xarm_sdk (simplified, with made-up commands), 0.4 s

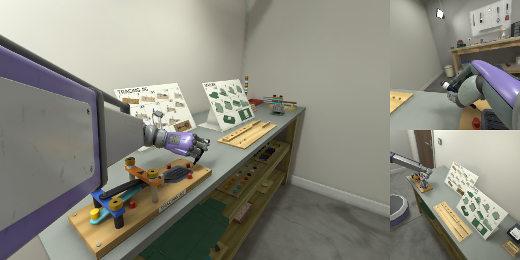R 285 -744 92, -40 -74 -54, -91 28 29, 11, tips 14 32 122, 23 59 122, 6 56 123, -8 28 64, -17 31 56. Base. Camera 42 -193 358, 42 -85 -32, -90 -44 -1
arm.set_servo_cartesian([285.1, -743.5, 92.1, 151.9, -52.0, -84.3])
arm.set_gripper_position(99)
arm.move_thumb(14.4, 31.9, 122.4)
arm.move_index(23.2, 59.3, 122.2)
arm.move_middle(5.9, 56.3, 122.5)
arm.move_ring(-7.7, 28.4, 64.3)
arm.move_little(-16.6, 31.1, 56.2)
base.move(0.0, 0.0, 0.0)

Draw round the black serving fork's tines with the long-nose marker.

arm.set_servo_cartesian([279.2, -741.9, 91.6, 151.9, -52.1, -84.2])
arm.set_gripper_position(4)
arm.move_thumb(14.2, 47.7, 116.5)
arm.move_index(22.9, 56.9, 122.1)
arm.move_middle(5.6, 44.9, 116.0)
arm.move_ring(-8.0, 28.6, 63.7)
arm.move_little(-16.0, 31.2, 56.8)
base.move(0.0, 0.1, 0.0)
